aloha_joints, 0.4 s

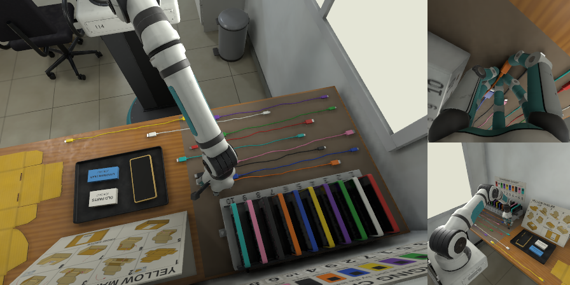R joints -21 70 59 -1 50 -137, 699 237 838, 0 -2 -100, -93 37 -1, 6, tips 0 -13 147, 39 -12 147, 9 11 148, -3 6 149, -10 -4 149. Torso joints 770. Base. Camera 864 202 1599, -38 6 -92, 20 98 -2
[-0.360, 1.229, 1.036, -0.022, 0.878, -2.390, 0.04, 0.000, -0.013, 0.147, 0.039, -0.012, 0.147, 0.009, 0.011, 0.148, -0.003, 0.006, 0.149, -0.010, -0.004, 0.149, 0.770, 0.000, 0.000, 0.000]

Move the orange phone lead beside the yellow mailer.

[-0.357, 1.241, 1.033, -0.020, 0.874, -2.395, 0.00, 0.000, -0.004, 0.147, 0.039, -0.013, 0.147, 0.002, 0.002, 0.149, 0.000, 0.000, 0.147, 0.000, 0.000, 0.147, 0.770, 0.000, 0.000, 0.000]
